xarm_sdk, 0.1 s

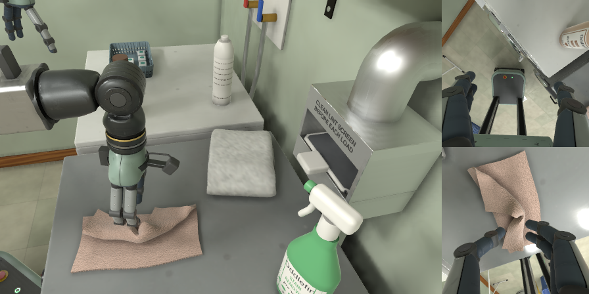R 350 -581 91, -8 2 -100, -89 -44 6, 34, tips 0 -26 146, 12 25 147, -12 25 147. L 554 -71 218, 0 0 -100, 0 -100 0, 126, tips 0 75 145, 12 -74 147, -12 -74 147. Camera 103 -891 563, 67 36 -65, 51 -86 5
right.set_servo_cartesian([349.7, -581.0, 90.7, 176.3, 2.9, -63.8])
right.set_gripper_position(226)
right.move_thumb(0.0, -25.8, 145.8)
right.move_index(11.5, 24.8, 147.0)
right.move_middle(-11.5, 24.8, 147.0)
left.set_servo_cartesian([553.8, -71.3, 217.6, 179.9, 0.1, 0.0])
left.set_gripper_position(850)
left.move_thumb(0.0, 75.2, 145.4)
left.move_index(11.5, -74.1, 146.5)
left.move_middle(-11.5, -74.1, 146.5)

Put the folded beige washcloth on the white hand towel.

right.set_servo_cartesian([354.8, -577.3, 99.1, 172.0, 4.1, -75.1])
right.move_thumb(0.0, -25.1, 145.7)
right.move_index(11.5, 24.4, 146.9)
right.move_middle(-11.5, 24.4, 146.9)
left.set_servo_cartesian([553.8, -71.3, 217.6, 179.9, 0.0, 0.0])
